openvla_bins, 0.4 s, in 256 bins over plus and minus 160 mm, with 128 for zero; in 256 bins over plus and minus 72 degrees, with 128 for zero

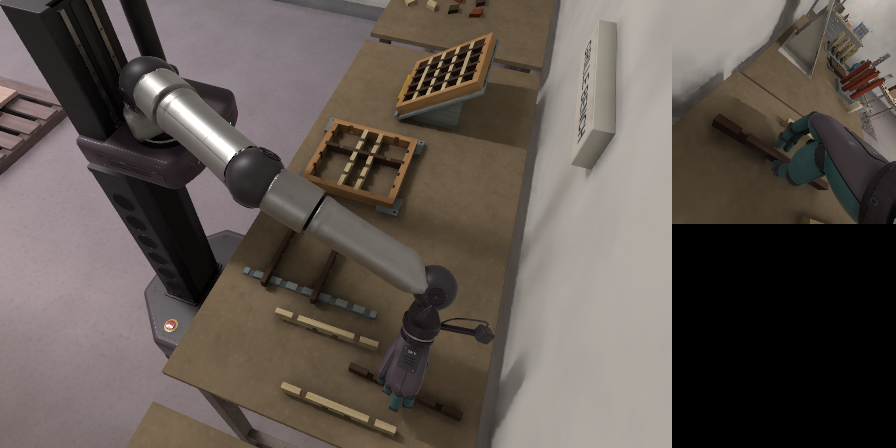R 132 317 846, 0 59 81, -42 73 -54, 19, tips 15 29 124, 24 62 126, 6 65 125, -10 40 66, -21 39 59. Base. Camera 1697, 0 -60 -80

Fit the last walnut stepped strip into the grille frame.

128 130 130 128 128 128 17 127 130 128 128 122 128 128 124 128 128 128 128 128 128 128 128 128 128
